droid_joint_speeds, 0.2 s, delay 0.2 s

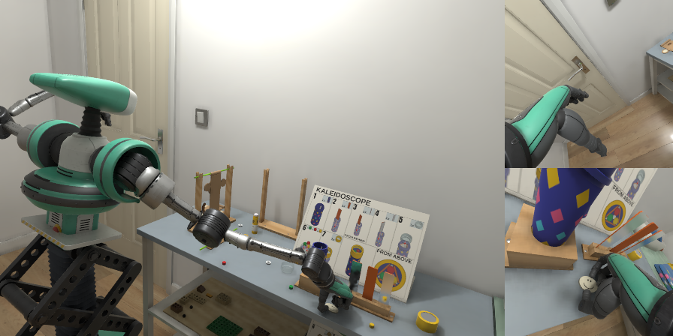R joints 47 39 83 50 -2 -70 -58, 333 -799 -4, 1 -2 -100, 85 -53 1, 14, tips 17 26 106, 18 67 108, 6 44 66, -10 41 59, -22 40 53. L joints 77 111 -36 112 105 -80 9, 380 462 380, 0 0 -100, -100 0 0, 96, tips 15 12 123, 21 -106 124, 4 -106 125, -13 -107 122, -28 -104 102. Torso joints 209. Base. Camera -557 -1034 677, 81 52 -27, 55 -83 8

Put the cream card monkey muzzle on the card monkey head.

[0.02, -0.02, -0.03, 0.09, -0.01, -0.07, 0.02, 1.00, 0.000, 0.000, 0.000, 0.000, 0.000, 0.000, 0.000, 0.000, 0.000, 0.000, 0.000, 0.000, 0.000, 0.000, 0.000, 0.00, 0.01, -0.01, 0.00, 0.01, 0.01, -0.01, 0.00, 0.000, 0.000, 0.000, 0.000, 0.000, 0.000, 0.000, 0.000, 0.000, 0.000, 0.000, 0.000, 0.000, 0.000, 0.000, 0.000, 0.000, 0.000, 0.00]
